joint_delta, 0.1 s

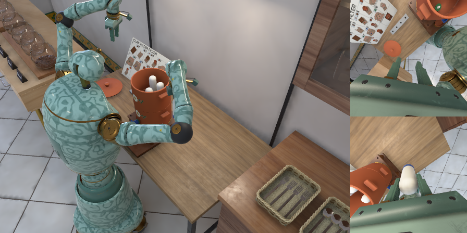R joints 133 59 -90 113 -116 139 31, 400 -276 453, 0 0 -100, -43 -90 0, 41. L joints 161 40 -117 90 -109 150 -76, 409 267 570, -7 10 -99, -85 -53 0, 39. Torso joints 277. Base. Camera -256 -1067 1429, 44 54 -72, 77 -64 -1

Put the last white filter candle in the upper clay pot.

R516413523482561481333494 L500501500501500500500500 B500500500
